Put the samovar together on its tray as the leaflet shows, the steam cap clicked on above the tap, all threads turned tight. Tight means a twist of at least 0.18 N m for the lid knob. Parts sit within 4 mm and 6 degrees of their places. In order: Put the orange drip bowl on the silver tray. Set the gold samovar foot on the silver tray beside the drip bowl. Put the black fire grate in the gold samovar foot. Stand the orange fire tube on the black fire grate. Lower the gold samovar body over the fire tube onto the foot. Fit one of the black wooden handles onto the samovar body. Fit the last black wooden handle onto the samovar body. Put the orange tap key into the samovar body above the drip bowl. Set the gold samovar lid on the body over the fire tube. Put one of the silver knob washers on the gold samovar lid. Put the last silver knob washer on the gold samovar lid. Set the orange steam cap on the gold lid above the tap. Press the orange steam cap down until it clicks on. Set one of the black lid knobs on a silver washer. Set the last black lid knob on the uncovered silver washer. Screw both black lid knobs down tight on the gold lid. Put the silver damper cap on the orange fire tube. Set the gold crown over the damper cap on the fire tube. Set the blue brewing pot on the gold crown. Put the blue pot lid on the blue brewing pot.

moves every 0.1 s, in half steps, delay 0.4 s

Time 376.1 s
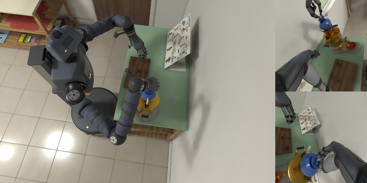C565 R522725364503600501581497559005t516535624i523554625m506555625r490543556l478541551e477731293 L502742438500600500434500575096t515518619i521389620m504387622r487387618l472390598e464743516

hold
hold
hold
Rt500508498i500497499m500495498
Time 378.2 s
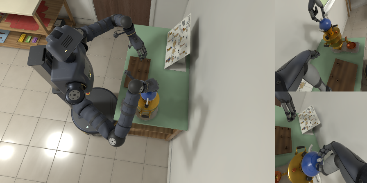C565 R522729363503600501581497559026t515526624i524567626m506567626r490541565l479538558e476733292 L502742438500600500434500575096t515518619i521389620m504387622r487387618l472390598e464743516

R429452445e447462452
R424486443e438492445
R426518446e431514443
R440532457
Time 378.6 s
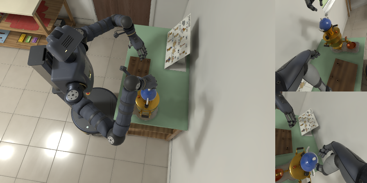C565 R514710358503600501580497559026t515526624i524567626m506567626r490541566l479539560e473720291 L502743439500600500434500575096t515518619i521389620m504387622r487387618l472390598e464743516

R458532469
R478522484
R492510494
hold
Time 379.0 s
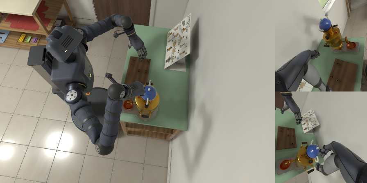C565 R499712346504600501581497559026t515526624i524567626m506567626r490541566l479539560e459721279 L502742438500600500434500575096t515518619i521389620m504387622r487387618l472390598e464743516

hold
hold
hold
hold
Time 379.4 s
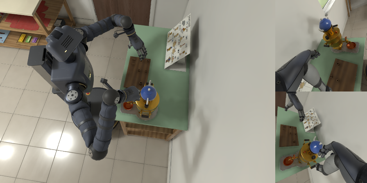C565 R496715344503600501580497559026t515526624i524567626m506567626r490541566l479539560e454723276 L502742438500600500434500575096t515518619i521389620m504387622r487387618l472390598e464743516

hold
hold
hold
hold
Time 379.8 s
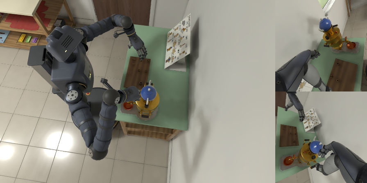C565 R496715344503600501580497559026t515526624i524567626m506567626r490541566l479539560e454723276 L502742438500600500434500575096t515518619i521389620m504387622r487387618l472390598e464743516

hold
hold
hold
hold
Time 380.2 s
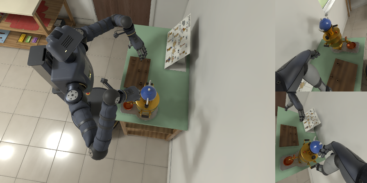C565 R496715344503600501580497559026t515526624i524567626m506567626r490541566l479539560e454723276 L502742438500600500434500575096t515518619i521389620m504387622r487387618l472390598e464743516

done
